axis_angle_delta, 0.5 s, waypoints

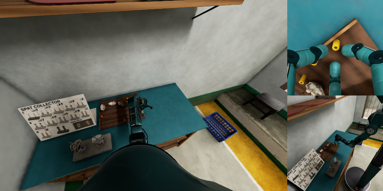R 572 -35 66, 11 0 -99, -50 87 -6, 26, tips 0 -21 152, 18 11 152, -18 11 153. Base. Camera 107 -7 826, 64 -6 -77, -10 -100 0

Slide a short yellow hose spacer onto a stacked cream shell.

position: 0.2 0.1 -3.5; gripper: 1.6; thumb: 0.0 0.4 0.0; index: -0.4 -0.3 0.0; middle: 0.5 -0.3 0.0
base: 0.0 0.0 0.0
